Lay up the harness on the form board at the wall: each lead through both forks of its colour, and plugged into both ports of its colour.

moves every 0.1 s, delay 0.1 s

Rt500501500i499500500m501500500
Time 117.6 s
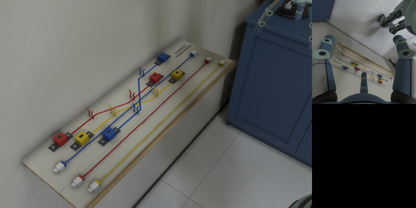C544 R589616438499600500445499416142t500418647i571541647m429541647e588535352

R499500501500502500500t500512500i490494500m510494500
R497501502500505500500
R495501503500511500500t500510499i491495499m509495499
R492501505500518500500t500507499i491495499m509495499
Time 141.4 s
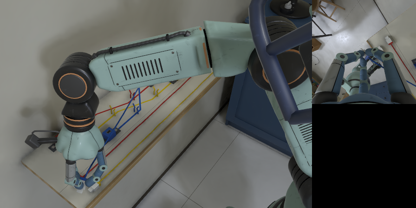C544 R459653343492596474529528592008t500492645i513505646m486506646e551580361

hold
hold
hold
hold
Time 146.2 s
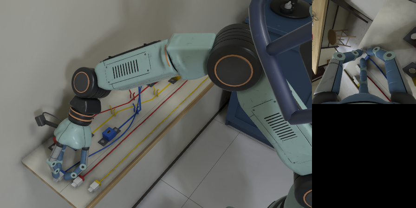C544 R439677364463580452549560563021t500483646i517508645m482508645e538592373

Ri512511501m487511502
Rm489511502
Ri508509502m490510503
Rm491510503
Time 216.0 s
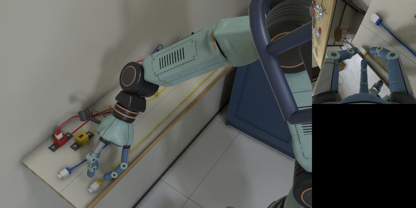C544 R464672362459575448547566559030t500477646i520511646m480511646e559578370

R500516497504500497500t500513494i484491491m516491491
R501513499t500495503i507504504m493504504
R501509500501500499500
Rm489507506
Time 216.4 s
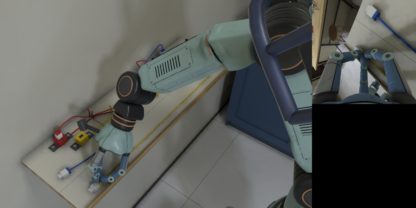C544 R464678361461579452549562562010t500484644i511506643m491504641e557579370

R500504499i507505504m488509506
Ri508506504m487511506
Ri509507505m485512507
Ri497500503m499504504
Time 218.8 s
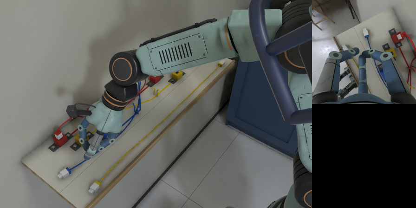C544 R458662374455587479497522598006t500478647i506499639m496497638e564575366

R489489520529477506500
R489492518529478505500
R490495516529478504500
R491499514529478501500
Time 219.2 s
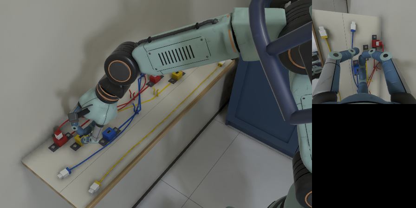C544 R453658383450587501463478590006t500478647i506499639m496497638e565575366

R491502513530478500500
R491503513528480499500
R492504513525482498500
R493505512519486498500
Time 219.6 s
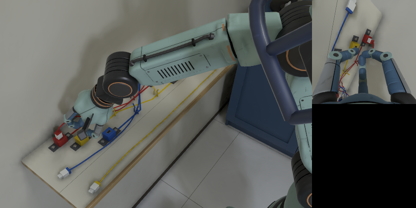C544 R449659389447582521438446557006t500478647i506499639m496497638e563575365

R494506510514491498500
R497506507509495499500
R498504504504498500500
hold
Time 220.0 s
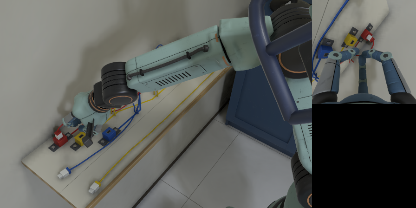C544 R447661393446579529430439537006t500478647i506499639m496497638e560577365

R500500501
R500500501500500500500
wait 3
R503499497t500497500i516512507m482514509
R507498494m481514509
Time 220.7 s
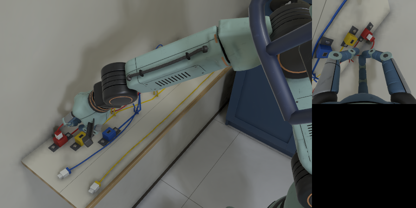C544 R446661394446579529430438537006t500478647i506499639m496497638e560577365

R511497490497503500500i514511506m484513507
R513498485492507500500
R513501481486512500500i502502501
R512503478480518499500
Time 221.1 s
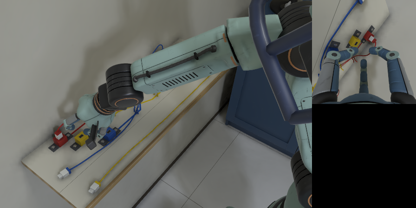C544 R451660389447580527433440544032t500475647i521511646m479512646e563575364

R509505477475524498500
R506506476473527497500
R505508476473529496500
R505508477473531494500
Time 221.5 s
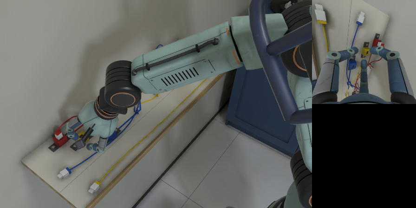C544 R455662379456589514453464580034t500475647i522512647m478512646e564575364

R505508478474531492500
R505508479475532491500
R505508480477531489500
R505508480478531488500
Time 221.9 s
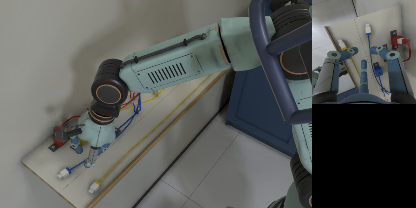C544 R458666369469595496496503600034t500475647i522512647m478512646e559577364

R504508482482528488500
R503507485485525489500
R502505489489518491500
R502503494493511494500
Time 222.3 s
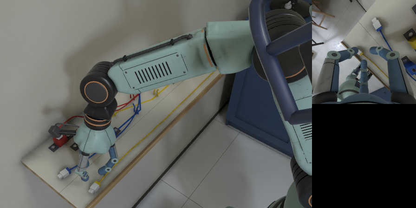C544 R460669360481596480541527587034t500475647i522512647m478512646e554580365

R501502497497505497500
hold
R500500500500500500500
hold
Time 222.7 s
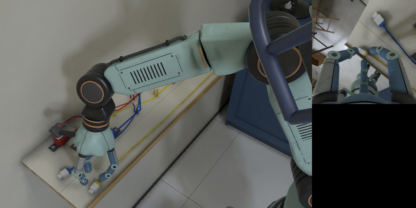C544 R461670358485596475551529581034t500475647i522512647m478512646e552581365

hold
R502504497493502505500t500505500i495498500m504498501
R504507493486505510500
R504508492483506512500m504498500
R503509493484505512500t500506498i493496497m507496497
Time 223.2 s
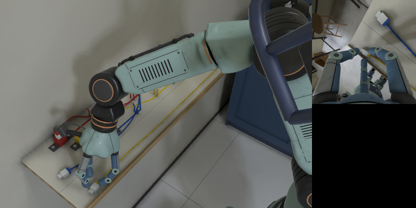C544 R461672356474589464552545573026t500480647i518510647m481511647e555579366

R501511497490504507500t500501500i499499500m501499500
R500510500t500499500
R498507501i502501501
R497505502
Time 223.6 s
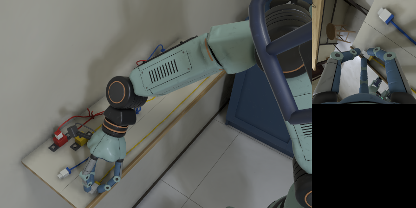C544 R461676355465582455550557564021t500481646i516509646m484509646e556579368

R496503503i501501500m499501500
R495502504
R494502504m499503500
R493501505
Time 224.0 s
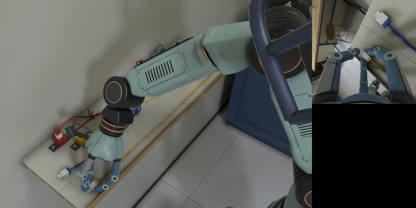C544 R460677356465582455551557565022t500480646i516509646m483509646e554580368

R493501505m500502501
R495501504m500502501
R497501502i502502501m500503501
hold
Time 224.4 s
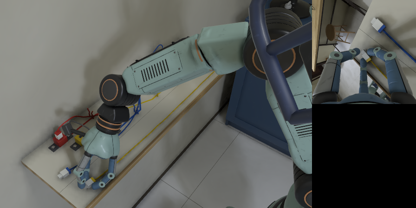C544 R457677358465582455551557564022t500480646i516509646m483508646e552581369

Ri502502502
Rm501504501
hold
Ri503502501
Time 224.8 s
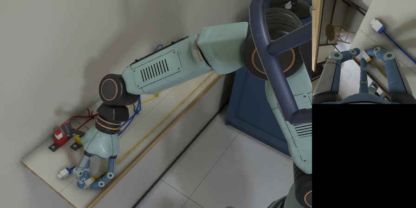C544 R457677358465582455551557564022t500480646i516509646m483509646e552581369

Ri503502501
Rm500504501
R500500500i503503502m500505501
hold
Ri503503501
hold
Rt500498500i505504501m497505501
Ri505504501
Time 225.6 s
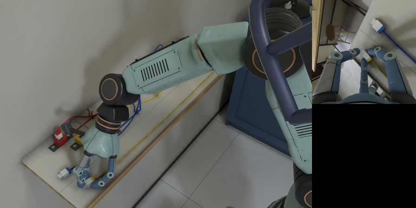C544 R457677358465582455551557564025t500479646i518510647m483511647e552581369

R500502500t500498500i505504501m496505501
hold
Rm496505501
R501502500500500501500
R503501501499502501500m495505501
R507500505497507503500m495505502
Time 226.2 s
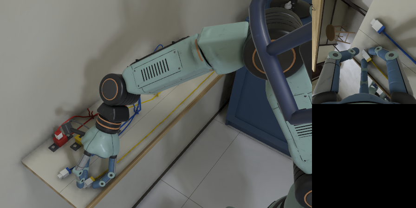C544 R457677358464582455550558564027t500478647i519510646m482511646e553581369

R512499509495511505500
R513501510494511505500i502503501
R510504508495509504500m498503501
R505507505497505502500i499501500m499502501
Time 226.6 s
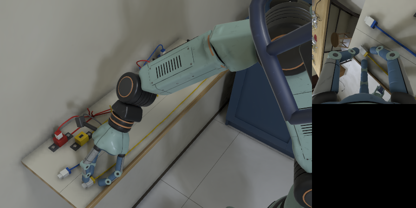C544 R461676361453576455554565553032t500478646i522512647m479513647e558578369

R503508502
R501508500i498504500
R500507499501500500500i498505501m500507502
Ri498506501
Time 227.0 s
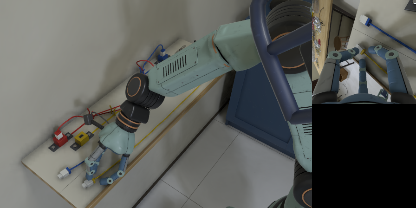C544 R462677363450574455555567549029t500478646i521508646m479507646e559578369

Ri498507501
Ri493500501m508502500
Ri484495496m520495493
hold
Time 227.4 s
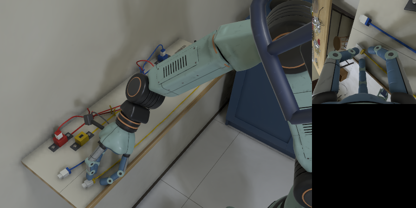C544 R463677363450574455556567549027t500478646i519507646m479506647e559578369

Ri489498497
Ri493499498m506498497
Ri491499497
Ri490498496
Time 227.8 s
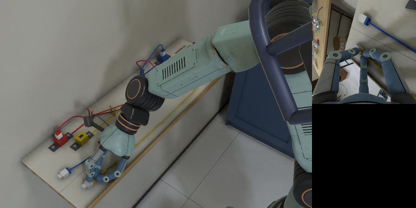C544 R462679363450574456555567550008t500478646i507502643m494502642e559578370

Ri489498496
Ri488497496
Ri488497495
Ri488497495
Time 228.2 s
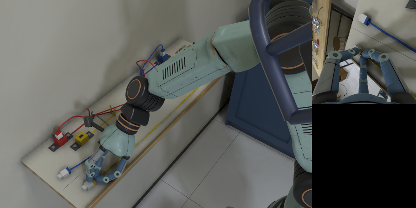C544 R462679363450574456555567550007t500478646i505501644m492501643e559578369

hold
hold
hold
R499494501
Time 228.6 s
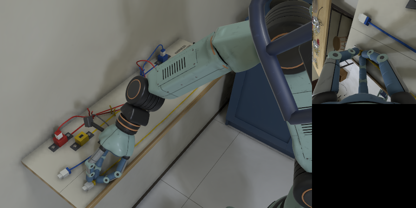C544 R462679363450574456555567550007t500478646i503500645m491501643e559578369

R498487502
R498485502
R498486502
R499491501
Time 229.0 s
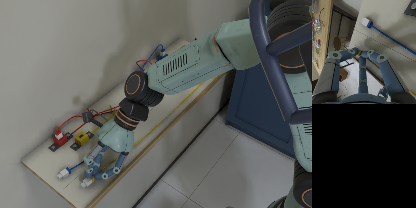C544 R462674363450574456555567550007t500478646i503500645m491501643e560577369

hold
hold
hold
R499499501503498502500
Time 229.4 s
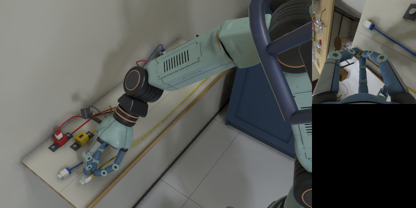C544 R461672363450574456555567550007t500478646i503500645m491501643e561577369

R498497503507494505500
R496492507514489509500
R494488511520485512500
R493484515526481514500
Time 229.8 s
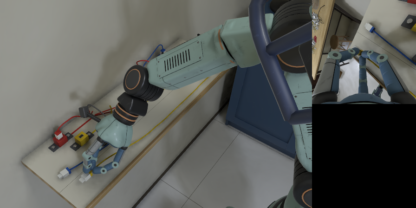C544 R460670365448575459545565562007t500478646i503500645m491501643e563576368

R492482518529478515500
R491482519530477514500
R491482520531477513500
R491483520532477512500
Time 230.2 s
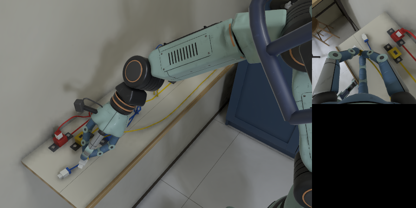C544 R457663373442577474508538592007t500478646i503500645m491501643e567574366

R492487519532477510500
R492491517534477509500
R493494514534477507500
R494498511533478506500
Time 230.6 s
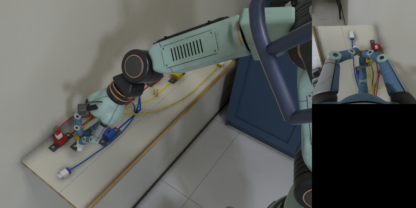C544 R453657382436576491471487595007t500478646i503500645m491501643e569573365

R494501511534478505500
R494503511533480503500
R494504511531481502500
R495506510526484501500
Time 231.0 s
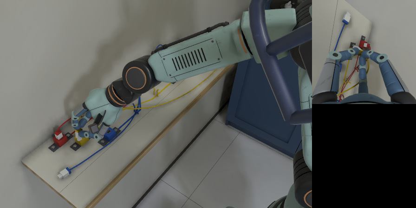C544 R450657387431572506447443563007t500478646i503500645m491501643e569573365

R496507509520489500500
R498506507512494500500
R499505505506497500500
R500503504503499500500
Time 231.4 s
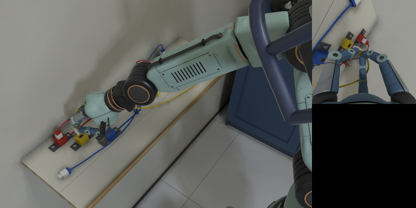C544 R448659391428568515438428532007t500478646i503500645m491501643e567574365

hold
hold
R500500500
hold
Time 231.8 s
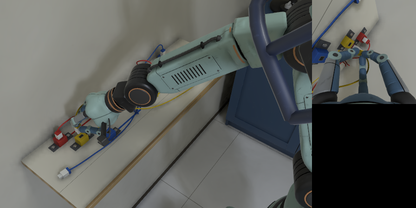C544 R448660392428568516438427529007t500478646i503500645m491501643e567574365

hold
R501501500500503499500
R501502500500506500500
R500502500500506500500
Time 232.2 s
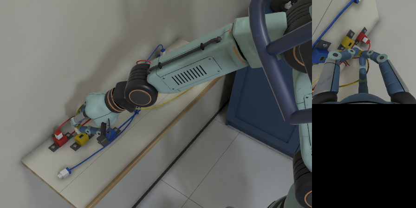C544 R448660392429568517438428530007t500478646i503500645m491501643e566574365

R499502499500507500500
R500503500501510500500
R500503500501511501500
R499501500501508501500
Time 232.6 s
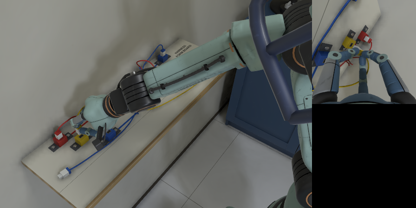C544 R448662392431568525442428537007t500478646i503500645m491501643e565574365

hold
hold
hold
hold
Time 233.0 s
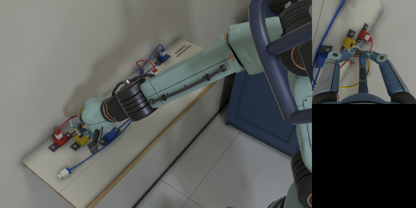C544 R448662392433567531445427540007t500478646i503500645m491501643e564575364

R500504500
R500507501
R500507501
R500506500
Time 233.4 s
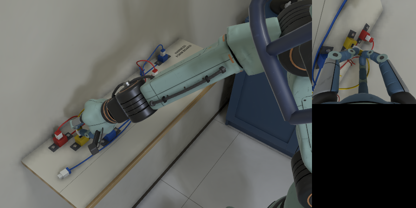C544 R448664392433567531445427540007t500478646i503500645m491501643e564575365

R501505500500495500500
R501505501500491500500
R500506502499491500500
R500508501499492500500
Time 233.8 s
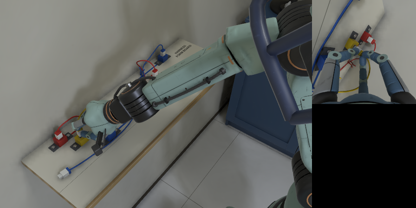C544 R448665392431567526443427536007t500478646i503502645m491502644e563575365

R500511500500495499500i489495494m512497495
R500514500i488493493m514495493
R499516500i488492493m514494493
R498516500m515492492
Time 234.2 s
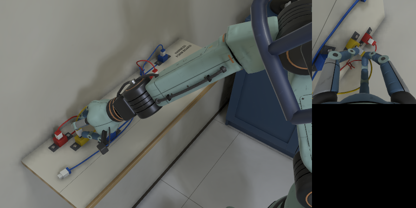C544 R449667393429567521441426532013t500478646i503509647m491509645e563575366

R499515499m515490492
R501511498m516490492
R502504498
R501499498
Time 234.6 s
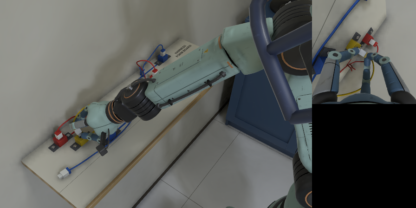C544 R448668393428566522441426532021t500478647i503515648m492516647e562576366

R501500498
hold
hold
R500504500
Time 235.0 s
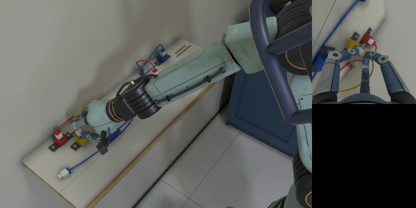C544 R448667393429567521441426532013t500478647i504509648m493510646e563575366

Rm515494492
hold
hold
hold
